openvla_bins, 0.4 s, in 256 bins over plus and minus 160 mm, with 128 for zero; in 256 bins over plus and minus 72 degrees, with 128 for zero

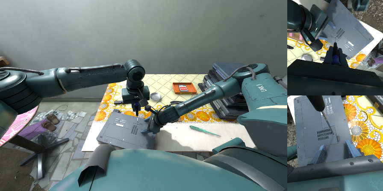R 7 180 574, -55 47 69, 26 -69 67, 66. L -34 63 479, -1 71 71, -98 12 -13, 17. Base. Head -20 45. Camera 572, 0 -71 -71

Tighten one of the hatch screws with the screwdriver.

128 128 128 128 128 128 152 130 128 127 128 182 182 0 128 128 128 128 128
